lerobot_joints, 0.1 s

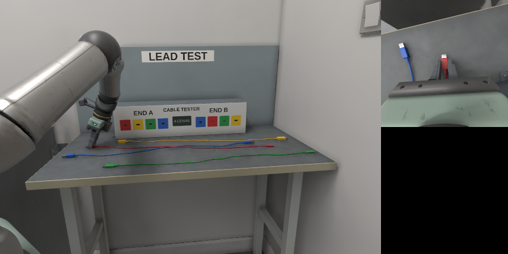R joints -11 58 42 73 -11 57 -83, 515 434 16, -24 35 -91, 82 58 0, 15. Torso joints 425. Camera 13 -432 334, 78 57 -27, 59 -81 -2
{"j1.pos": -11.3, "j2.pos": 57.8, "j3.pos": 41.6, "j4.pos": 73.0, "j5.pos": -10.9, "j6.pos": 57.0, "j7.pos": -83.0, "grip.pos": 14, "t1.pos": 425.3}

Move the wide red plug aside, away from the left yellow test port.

{"j1.pos": -11.3, "j2.pos": 57.9, "j3.pos": 41.6, "j4.pos": 73.0, "j5.pos": -10.9, "j6.pos": 56.9, "j7.pos": -83.0, "grip.pos": 29, "t1.pos": 425.2}
